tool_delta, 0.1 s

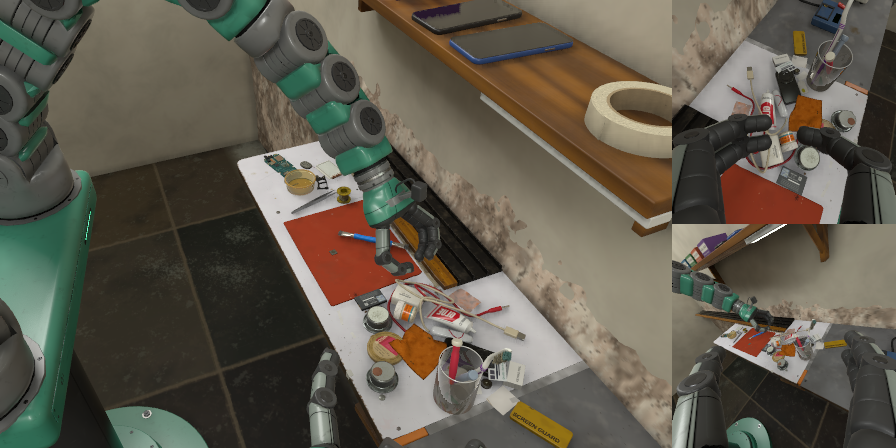R 52 459 272, 41 30 86, 82 28 -49, 126, tips 0 -75 146, 12 74 147, -12 74 147. L 130 641 637, 45 76 -46, -68 -4 -73, 24, tips 0 21 130, 12 -20 131, -12 -20 131. Camera 761, 0 65 76, 100 0 0

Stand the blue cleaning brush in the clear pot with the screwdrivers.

R500500500 L462482487505476493501t500500500i500500500m500500500
